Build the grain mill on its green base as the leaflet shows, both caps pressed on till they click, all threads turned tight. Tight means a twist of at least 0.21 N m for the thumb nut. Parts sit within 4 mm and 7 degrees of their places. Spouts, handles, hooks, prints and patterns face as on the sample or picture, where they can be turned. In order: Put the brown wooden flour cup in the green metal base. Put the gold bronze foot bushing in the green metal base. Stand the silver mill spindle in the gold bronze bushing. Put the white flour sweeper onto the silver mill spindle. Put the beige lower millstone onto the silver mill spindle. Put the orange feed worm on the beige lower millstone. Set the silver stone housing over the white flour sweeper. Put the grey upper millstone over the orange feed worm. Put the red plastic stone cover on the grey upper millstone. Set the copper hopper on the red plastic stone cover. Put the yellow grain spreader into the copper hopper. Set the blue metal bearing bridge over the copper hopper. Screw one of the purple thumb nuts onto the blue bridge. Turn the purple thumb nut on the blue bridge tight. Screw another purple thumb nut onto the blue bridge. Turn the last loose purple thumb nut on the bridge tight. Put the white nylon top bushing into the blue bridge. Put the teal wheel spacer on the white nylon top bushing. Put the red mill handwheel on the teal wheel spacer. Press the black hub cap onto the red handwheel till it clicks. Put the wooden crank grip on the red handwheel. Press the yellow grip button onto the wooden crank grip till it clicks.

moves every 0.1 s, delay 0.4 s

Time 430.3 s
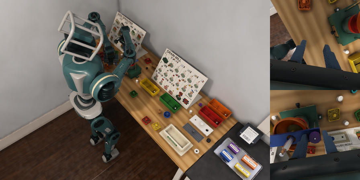C552 R483793577500600500427500568036e493737503 L456795540501595531600499500043e425722589

R499500501500520500500
R499500501500543500500
R500500500500555500500
R500500500500557500500
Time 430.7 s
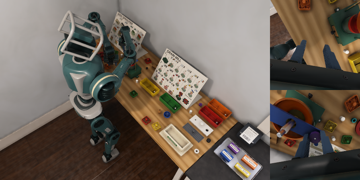C552 R483793577499600500401499516026e493737503 L456795540501595531600499500043e425722589

R500500500500556500500
R500500500500557500500e499504500
R500500500500557500500
R500500500501557500500
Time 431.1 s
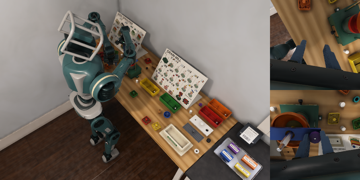C552 R483793577500600500434500575026e493737503 L456795540501595531600499500043e425722589

R500500500501556500500
R500500500500557500500
R500500500500557500500
R500500500501557500500
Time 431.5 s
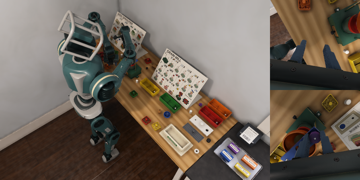C552 R483793577500600500498500600026e493738503 L456795540501595531600499500043e425722589

R500500499501556500500
R500500499500556500500
R500500499500557500500
R499500499500557500500
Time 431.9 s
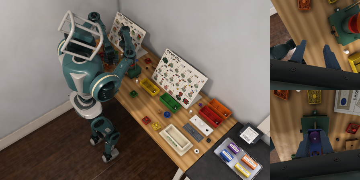C552 R483793577499600500571501570026e492738503 L456795540501595531600499500043e425722589

R499500499500557500500
R499500499500556500500
R499500499500557500500
R499500499500557500500
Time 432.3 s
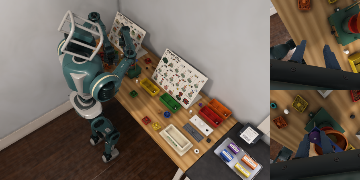C552 R483793578500600500600500497026e493738503 L456795540501595531600499500043e425722589

R499500499500557500500
R499500499501556500500
R499500500501556500500
R498501500501556501500
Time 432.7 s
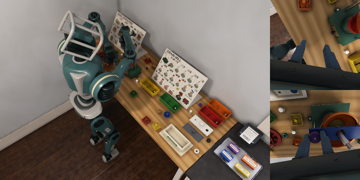C552 R483793577500600500566500425026e493738503 L456795540501595531600499500043e425722589

R498501500501557501500
R499501500501557500500
R499501500500557500500
R499501500500553500500
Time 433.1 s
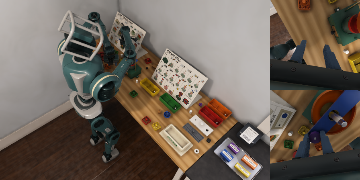C552 R483793577500600500492500400026e493738503 L456795540501595531600499500043e425722589

R499501500501534500500
hold
R499500500500502500500
hold
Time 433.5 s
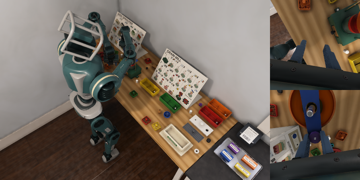C552 R483793577500600500423500437026e493738503 L456795540501595531600499500043e425722589

hold
R499500500500478500510
R499500500500457500500
R499500500500446500500
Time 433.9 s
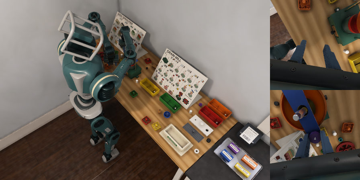C552 R483793577500600500411500454026e493739503 L456795540501595531600499500043e425722589

R501500501500446500500
R501500500500446500500
R500500500500446499500
R500500500500446499500
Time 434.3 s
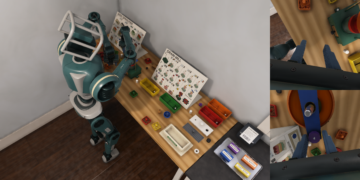C552 R483793577499600500435500424036e493739503 L456795540501595531600499500043e425722589

R500500500500446500500
R500500500500446500500
R501500500500446500500
R500500500500446500500
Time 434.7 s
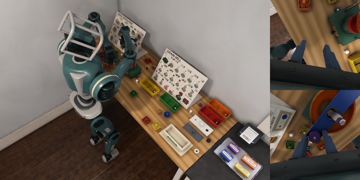C552 R483793577500600500507500400036e493738503 L456795540501595531600499500043e425722589

R500500500500446500500
R500500500500446500500
R501500500500446500500
R500500500500446499500
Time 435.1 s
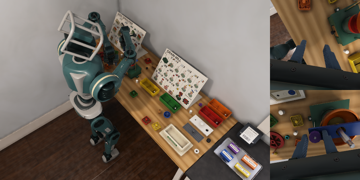C552 R483793577499600500574501433036e493738503 L456795540501595531600499500043e425722589

R500500500500446499500
R500500500500446500500
R500500500499446500500e498503501
R500500500499446500500
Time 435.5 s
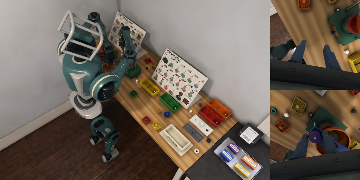C552 R483793577500600500599500514036e493737503 L456795540501595531600499500043e425722589

R499501500500446500500
R500500500500446500500
R500500500500445500500
R500500500500446500500
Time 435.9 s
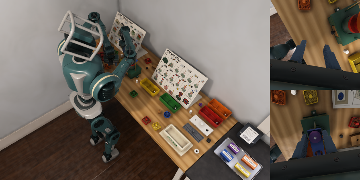C552 R483793577500600500561500579036e493738503 L456795540501595531600499500043e425722589

R500500500500446500500
R500500500499446500500
R500500500499449500464
R500500500500467500500
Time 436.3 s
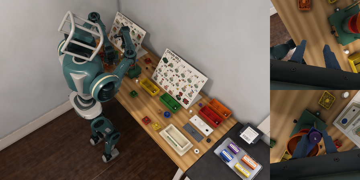C552 R483793577500600500498500600036e493738503 L456795540501595531600499500043e425722589

R500500500500491500500
R500500501500519500500
R500500501500541500500
R500500500500552500500
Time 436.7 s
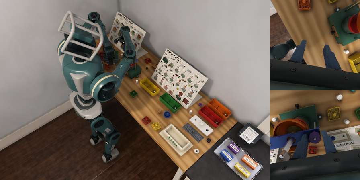C552 R483793577499600500432500573030e493738503 L456795540501595531600499500043e425722589

R500500500500555500500
R500500500500555500500
R500500500500554500500
R500500500500554500500
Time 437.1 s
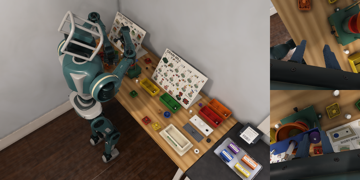C552 R483793577499600500469500595026e493738503 L456795540501595531600499500043e425722589

R500500500500554500500
R500500500500554500500
R500500499500554500500
R500500499500554500500
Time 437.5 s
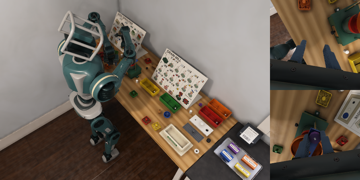C552 R483793577499600500536501593026e493738503 L456795540501595531600499500043e425722589

R500500499500554500500
R500500499500554500500e501505498
R499500499500554500500
R499500499500554500500
